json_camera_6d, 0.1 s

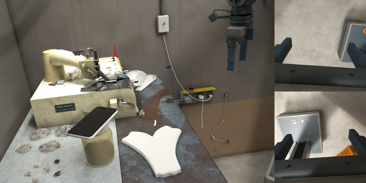R 793 -373 1386, 8 91 40, 60 -36 71, 110. L 333 -100 827, 8 91 40, 60 -36 71, 110. Camera 1212, -8 -91 -40
{"right": {"position": [0.793, -0.373, 1.386], "rotation": [-0.794, -0.185, 0.579, 0.603, -0.362, 0.711], "gripper": 0.110}, "left": {"position": [0.333, -0.100, 0.827], "rotation": [-0.794, -0.185, 0.580, 0.603, -0.362, 0.710], "gripper": 0.110}}

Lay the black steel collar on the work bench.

{"right": {"position": [0.793, -0.365, 1.389], "rotation": [-0.794, -0.186, 0.579, 0.603, -0.362, 0.711], "gripper": 0.110}, "left": {"position": [0.334, -0.092, 0.831], "rotation": [-0.794, -0.185, 0.579, 0.603, -0.362, 0.711], "gripper": 0.110}}
